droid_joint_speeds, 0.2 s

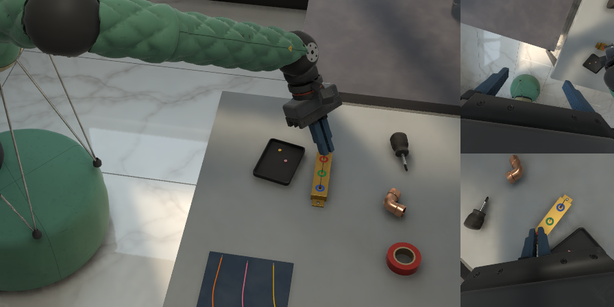R joints -58 144 38 96 80 -61 103, 909 -355 852, 36 -35 -86, -69 -72 0, 5. L joints 110 21 -92 86 108 -97 65, 808 -31 1105, 0 0 -100, 0 -100 0, 110. Torso joints 522. Camera 855 -1449 1988, -9 68 -73, 99 12 -1

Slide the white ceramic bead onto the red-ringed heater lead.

[-0.05, 0.01, -0.02, -0.01, -0.05, 0.04, 0.05, 1.00, 0.00, 0.00, 0.00, 0.00, 0.00, 0.00, 0.00, 0.00, 0.000]
